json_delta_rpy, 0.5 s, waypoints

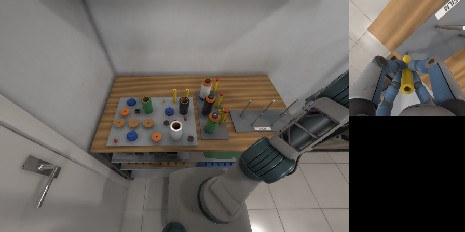R 441 -496 129, 0 0 -100, 100 9 0, 13, tips 0 -16 157, 16 0 157, 0 17 157, -16 0 157. Base. Head 2 55. Camera 12 165 687, 57 2 -82, 3 -100 0

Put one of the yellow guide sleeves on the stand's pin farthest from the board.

{"arm": {"position": {"x": 0.0, "y": 0.0, "z": -48.9}, "rotation": {"roll": -0.1, "pitch": -0.1, "yaw": 0.0}, "grip": 0.00, "thumb": {"thumb_x": 0.0, "thumb_y": 9.2, "thumb_z": -5.0}, "index": {"index_x": -14.0, "index_y": 0.0, "index_z": -7.0}, "middle": {"middle_x": 0.0, "middle_y": -14.8, "middle_z": -8.0}, "ring": {"ring_x": 13.1, "ring_y": 0.0, "ring_z": -6.4}}, "base": {"forward": -0.2, "left": 0.0, "turn_left": 0.0}}
